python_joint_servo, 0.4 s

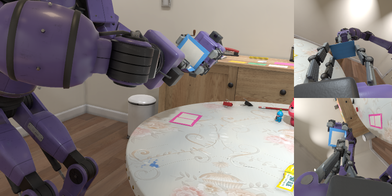R joints 96 80 -67 98 -2 56 -153, 586 -41 967, -13 99 -10, -57 -16 -81, 0. L joints 59 59 -13 105 141 -49 -34, 601 44 980, 11 -99 7, -81 -5 58, 75. Torso joints 276. Camera 876 -670 1061, -48 83 -27, 86 51 3
right.servo_j([1.677, 1.400, -1.165, 1.709, -0.042, 0.974, -2.665])
right.gripper.move(0.000)
left.servo_j([1.028, 1.034, -0.223, 1.831, 2.466, -0.847, -0.597])
left.gripper.move(0.075)
torso.move(0.276)

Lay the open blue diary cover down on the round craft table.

right.servo_j([1.601, 1.405, -1.133, 1.734, 0.079, 0.925, -2.666])
left.servo_j([0.858, 0.881, -0.122, 1.936, 2.459, -0.627, -0.576])
left.gripper.move(0.067)
